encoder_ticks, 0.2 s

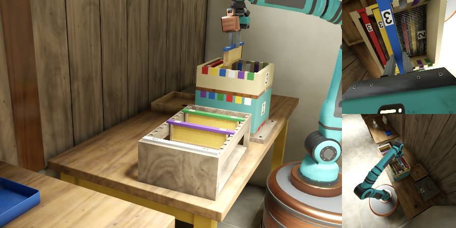R joints -5 -11 93 0 98 -63, 529 43 384, -1 0 -100, -93 38 1, 19. Camera 674 1708 609, 7 -94 -32, -100 -9 3
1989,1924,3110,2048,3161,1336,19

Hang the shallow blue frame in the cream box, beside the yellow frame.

1987,1917,3156,2048,3121,1338,0
